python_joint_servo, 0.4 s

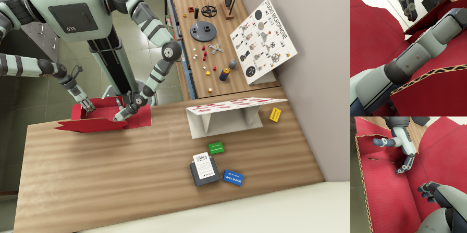R joints 103 24 38 138 30 54 -29, 326 -95 901, -6 -3 -100, 88 47 -7, 81, tips 13 -31 89, 18 110 90, 4 111 91, -10 111 88. L joints 67 38 57 90 -12 -6 -102, 434 41 813, -1 -40 -92, -51 79 -34, 36, tips 103 -3 27, 18 -52 105, 3 -51 105, -11 -53 102. Torso joints 825. Base. Camera 830 279 1754, -36 8 -93, 19 98 2
right.servo_j([1.801, 0.411, 0.660, 2.411, 0.520, 0.937, -0.510])
right.gripper.move(0.081)
right.move_thumb(0.013, -0.031, 0.089)
right.move_index(0.018, 0.110, 0.090)
right.move_middle(0.004, 0.111, 0.091)
right.move_ring(-0.010, 0.111, 0.088)
left.servo_j([1.169, 0.665, 0.987, 1.578, -0.205, -0.101, -1.773])
left.gripper.move(0.036)
left.move_thumb(0.103, -0.003, 0.027)
left.move_index(0.018, -0.052, 0.105)
left.move_middle(0.003, -0.051, 0.105)
left.move_ring(-0.011, -0.053, 0.102)
torso.move(0.825)
base.move(0.000, 0.000, 0.000)

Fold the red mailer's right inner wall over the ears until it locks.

right.servo_j([1.735, -0.028, 0.714, 2.380, 1.118, 0.982, 0.547])
right.move_index(0.018, 0.109, 0.090)
right.move_ring(-0.011, 0.110, 0.088)
left.servo_j([1.157, 0.655, 0.987, 1.552, -0.200, -0.118, -1.760])
left.move_thumb(0.102, -0.001, 0.026)
left.move_index(0.017, -0.052, 0.105)
left.move_middle(0.003, -0.050, 0.105)
